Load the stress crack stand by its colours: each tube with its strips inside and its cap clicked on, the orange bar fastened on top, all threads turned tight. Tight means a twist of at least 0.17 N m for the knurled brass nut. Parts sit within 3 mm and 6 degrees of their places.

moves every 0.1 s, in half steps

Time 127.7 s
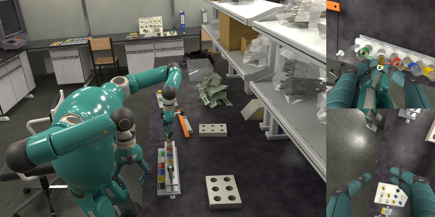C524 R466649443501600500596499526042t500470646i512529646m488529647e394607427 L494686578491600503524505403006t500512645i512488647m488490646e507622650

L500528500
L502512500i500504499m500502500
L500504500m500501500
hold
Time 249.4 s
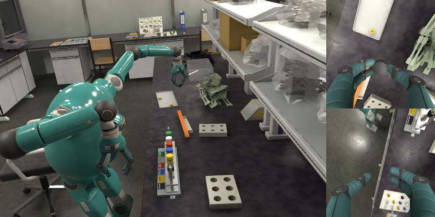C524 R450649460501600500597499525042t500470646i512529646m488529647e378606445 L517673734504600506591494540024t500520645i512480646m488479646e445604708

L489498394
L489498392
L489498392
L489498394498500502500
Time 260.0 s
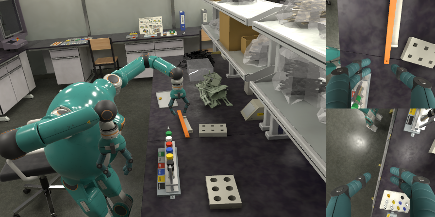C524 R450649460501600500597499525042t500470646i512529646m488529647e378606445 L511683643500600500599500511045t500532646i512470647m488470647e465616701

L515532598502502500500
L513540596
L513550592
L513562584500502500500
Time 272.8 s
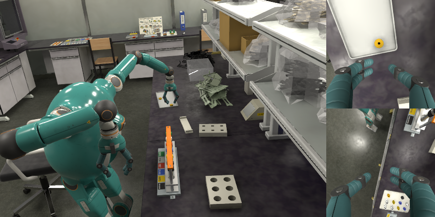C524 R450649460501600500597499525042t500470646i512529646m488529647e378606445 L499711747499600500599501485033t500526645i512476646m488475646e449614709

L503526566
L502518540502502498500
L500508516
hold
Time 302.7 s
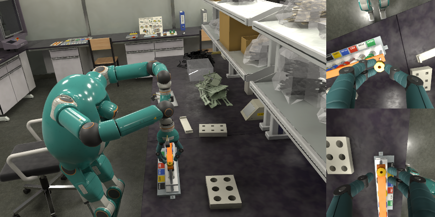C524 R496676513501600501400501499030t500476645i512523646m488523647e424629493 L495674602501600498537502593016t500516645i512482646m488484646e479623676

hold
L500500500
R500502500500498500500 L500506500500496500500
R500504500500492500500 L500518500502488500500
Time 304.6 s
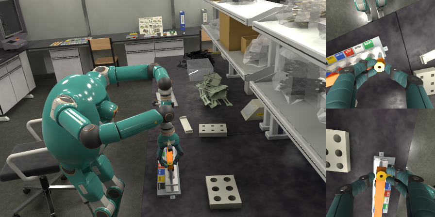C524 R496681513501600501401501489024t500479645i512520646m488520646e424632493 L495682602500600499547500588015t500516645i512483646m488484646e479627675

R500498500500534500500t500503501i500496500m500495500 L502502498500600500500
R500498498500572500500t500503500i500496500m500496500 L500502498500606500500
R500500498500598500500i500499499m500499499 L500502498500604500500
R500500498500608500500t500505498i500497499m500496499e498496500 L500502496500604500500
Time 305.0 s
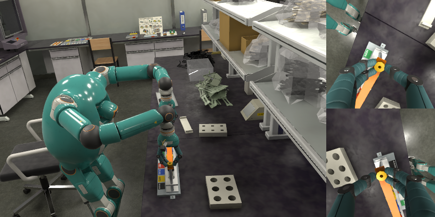C524 R496681513500600501407500536018t500482646i512517647m488517647e424632493 L495682602499600499595501531015t500516645i512483646m488484646e479627675

R500500500502608500500t500508497i500494498m500493498 L500502496500606500500
R500500500502608500500t500509497i500493498m500492498 L498502498500604498500
R500500500500610500500t500509497i500492498m500492497 L498502498500604498500
R498500500500608500500t500506498i500495499m500495498 L498502498500604500500
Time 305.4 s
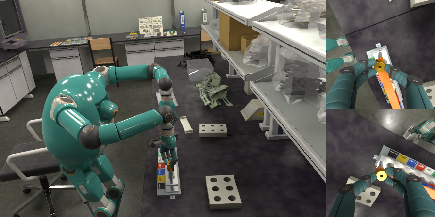C524 R496681513501600501463499593016t500483645i512516646m488516647e423632493 L495682602499600500589501454015t500516645i512483647m488485646e479627674

R498500500500608500500e498496498 L498502498500604500500
R500500500500608500500 L498502498500604500500
R500500500500608500500 L496502498500604500500
R500500500500610500500 L496502500500604500500
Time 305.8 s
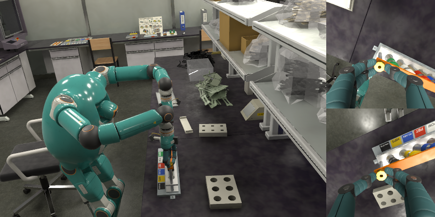C524 R495681513501600501543499590016t500483645i512516647m488516646e423632492 L494682601498600500530501405015t500516645i512483647m488485646e479627674

R500500500500608500500 L496502500500604500500
R500498500500608500500e500498498 L496502500500604500500
R500498500500610500500t500508497i500494498m500494498 L498502502500604500500
R500500502500610500500t500509497i500493498 L498502502500604500500
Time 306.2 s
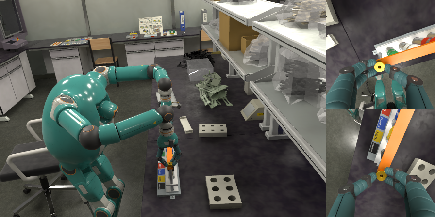C524 R495681513500600501595500530016t500483645i512516647m488516646e423633492 L494682602499600501454500411015t500516645i512483647m488485646e479628674

R500500502500610500500t500508497i500494498 L498502502500604500500
R500498500500608500500t500507497i500495498m500495498e500498500 L498502502500604500500
R502498500500608500500t500506498 L498502502500604500500
R502498500500610500500 L500502502500604500500
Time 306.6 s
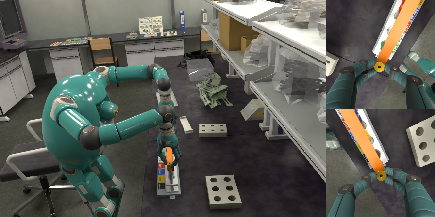C524 R495681513500600501587500450016t500483645i512516646m488515646e424633493 L494682602500600501404500471015t500516645i512483647m488485646e479628674

R500500500500608500500m500496499 L500502502500604500500
R502500500500608500500e500498502 L500502504500604500500
R502498500500608500500 L500502502500604500500
R502498500500610500500 L502502502500604500500
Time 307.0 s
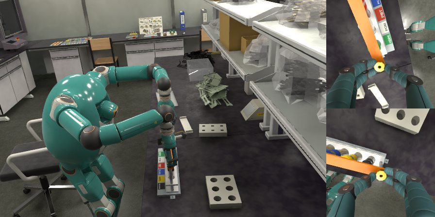C524 R495681514500600501522501403016t500482645i512516646m488516647e424633493 L494682602501600501412500547015t500516645i512483647m488484646e479628675

R502500500500610500500 L502502502500604500500
R502500500500608500500 L502502502500604500500
R502498500500608500500e500498500 L502502502502580500500
R502498500500608500500 L502502500502538500500
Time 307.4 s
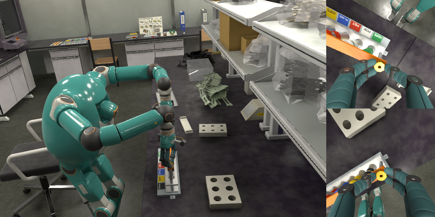C524 R496681514500600501443501418016t500482645i512516646m488516647e424634493 L494682603501600500464500593015t500516645i512483647m488484646e479628675

R502500500500584500500 L500502500
R500500500500542500500
hold
hold
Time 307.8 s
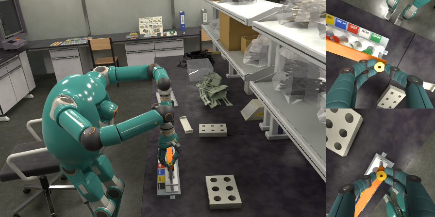C524 R496681513500600501416501445016t500483645i512516646m488516647e424635493 L494682603501600500469500595015t500516645i512483647m488484646e479628675

R500498500t500505498i500497499m500496499 L500500500t500494498i500506498m500504499
R500496500500498500500t500502500i500499500m500499500 L500498500500496500500t500498499i500502499m500501499
R500496500500492500500t500499500i500501500m500501500 L500500500500490500500t500501500i500499500m500499500
R500496500500478500500t500498500i500502500m500502500 L500500500500478500500t500502500i500498500m500498500
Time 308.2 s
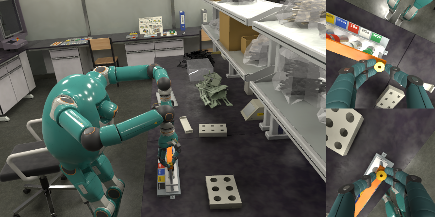C524 R496681513500600501418501443018t500482646i512517647m488517647e424635493 L494682603501600500465500594018t500517645i512482647m488483646e479628675

R500498500500446500500t500497500i500503500m500503500 L498500500500444500500t500503500i500497500m500497500
R500500500500414500500t500496500i500504500m500504500 L498500500500410500500t500504500i500496500m500496500
R498502502500400500500t500495500i500505500m500506500 L498500498500396500500t500505500i500496500m500495500
R498502502500398500500e500492498 L500500496500392500500
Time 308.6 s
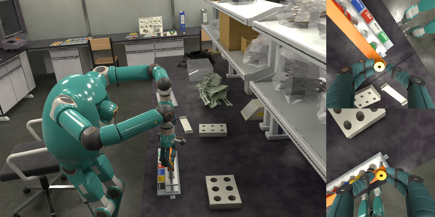C524 R496680514500600501461501408026t500478646i512521647m488521647e424634493 L494682603500600501419500559026t500522645i512478647m488479647e479628675

R498502500500396500500 L500500498498392500500
R500500498498396500500 L500500498498392500500
R500498500500398500500 L500498498498392500500
R498500500500398500500 L500500498500392500500
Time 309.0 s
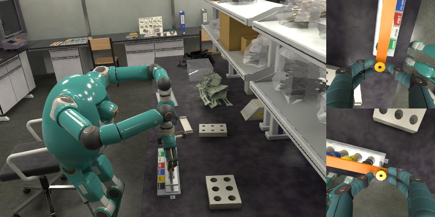C524 R495680514500600501538501407031t500476646i512523647m488524647e424633493 L494682602500600501402500481030t500524645i512477647m488477647e479628674

R498500498500396500500 L500500498500392500500
R498500498500396500500 L500500498498392500500
R500500500500398500500e498492498 L502500498498392500500
R500500500500398500500 L502500500500392500500
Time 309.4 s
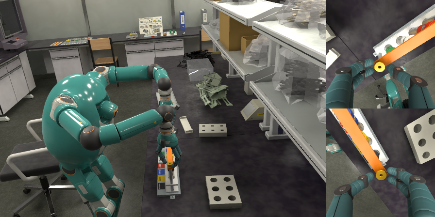C524 R495680513500600501592500461031t500475646i512523647m488524647e423633493 L494682602500600500448500415030t500524645i512477647m488477647e479628674

R500500498500398500500 L502500500500392500500
R500502498500396500500 L502500500500392500500
R500500498500396500500 L502500500500392500500
R500500500500396500500 L502500500500390500500
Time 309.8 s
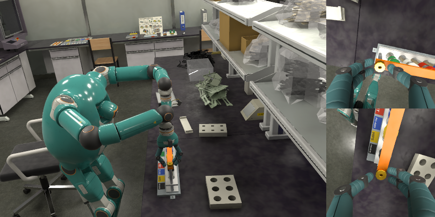C524 R495680513501600501593499537031t500475646i512523647m488524647e423633492 L494682602500600500526500403030t500524645i512477647m488477647e479628674

R500500500500396500500 L500500502500390500500e500492500
R502500500500396500500 L500500502500392500500
R502500498500398500500 L502500500500392500500
R502500500500398500500e500492500 L502500500500392500500
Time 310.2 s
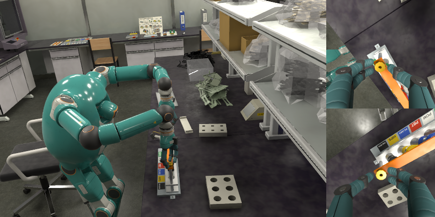C524 R495680513501600501539499592031t500475646i512523647m488524647e423633492 L495682602500600500589500454030t500524645i512477647m488477647e479627674

R502500500500396500500 L500500502500392500500
R502500500500396500500 L500500502500392500500
R500502500500396500500 L500502502500392500500
R502502500500404500500 L498500502500392500500
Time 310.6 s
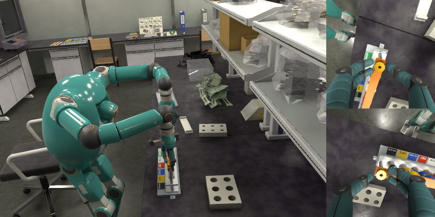C524 R496680513501600502462499593031t500475646i512523647m488524647e423632492 L495682602500600501594500534030t500524645i512477647m488477647e479627674

R502502500498442500500 L498500502500392500500
R500502500498480500500 L500502500500398500500
R500500500500496500500 L500502500500436500500
R500500500
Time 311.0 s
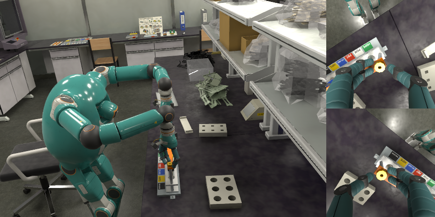C524 R496681513500600501439500579031t500475646i512523647m488524647e424632493 L494683602500600501552499585030t500524645i512477647m488477647e479627674

hold
hold
Rt500506500i500491500m500494500 Lt500492500i500509500m500509500
R498502500500502500500i500490500 Lt500499500i500502500m500502500
R498502500500508500500t500506500i500494500m500494500 L500500500500506500500t500495499i500505499m500505499
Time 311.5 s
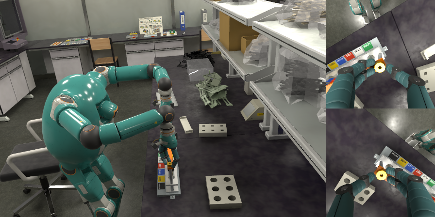C524 R496681513500600501440499580022t500480646i512518647m488520647e424632493 L494683602500600501551499586022t500520645i512481647m488481647e479627674

R500500498500518500500t500506500i500499500m500493500 L500500500500518500500t500496500i500506500m500506500
R500500498500550500500t500502499i500497499m500498499 L502500500500554500500i500505500m500505500
R500500500500586500500t500504498i500494498m500497498e498496498 L502500500500590500500t500499501i500505500m500504500
R498500500500602500500t500505497i500492497m500496497 L502500500500606500500t500498499i500502499m500502499
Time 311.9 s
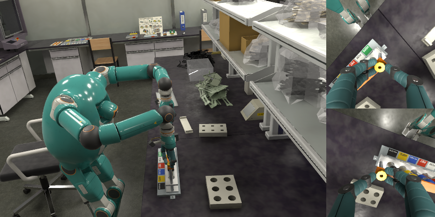C524 R496681513500600501473499596017t500482646i512517647m488517647e423632492 L494683602500600501580500560017t500518646i512484647m488484647e479627674

R498500500500604500500t500506497 L502500500500608500500t500495498i500504498m500504498
R500498500500602500500t500506498m500496499 L502500498500608500500t500491496i500506497m500506497
R500498500500604500500 L500500498500608500500t500492497m500507497
R498498500500604500500e498496500 L500498498500608500500t500491497i500508497m500508497
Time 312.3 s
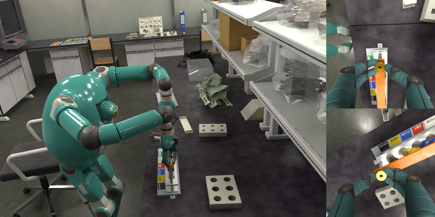C524 R495681513500600501550499587016t500482645i512516647m488516646e423633492 L495683602500600500598500482015t500516645i512484646m488484646e479627674

R498498500500604500500t500507498i500493498 L500498498500608500500t500492497
R500498500500604500500 L500500500500608500500
R500498502500602500500 L498498500500608500500
R500498502500602500500 L498498500500610500500
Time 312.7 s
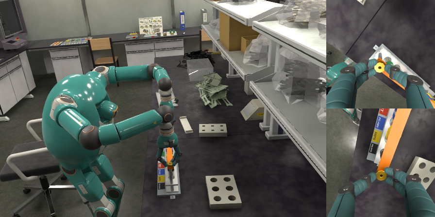C524 R495681513500600501597499526016t500483645i512516647m488516646e423633492 L494683602500600500554501416014t500517645i512485646m488485646e479627674

R500498502500604500500e500498500 L498498500500610500500
R500498502500604500500 L498498500500608500500t500494498i500504499m500505499
R500498502500604500500 L498498500500608500500
R500500502500604500500 L498498500500610500500
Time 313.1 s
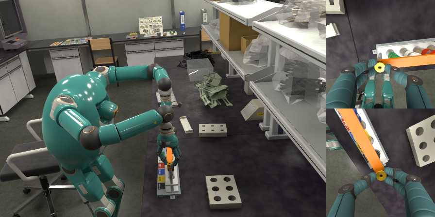C524 R495681513500600501586500450016t500482645i512516647m488516646e423633493 L494683602500600501474500404015t500517645i512484646m488485647e479627674

R500498502500604500500 L498500502500608500500i500505498
R502498500500604500500e502496500 L500500502500608500500
R502498500500604500500 L500500502500608500500
R502498500500604500500 L500498502500610500500
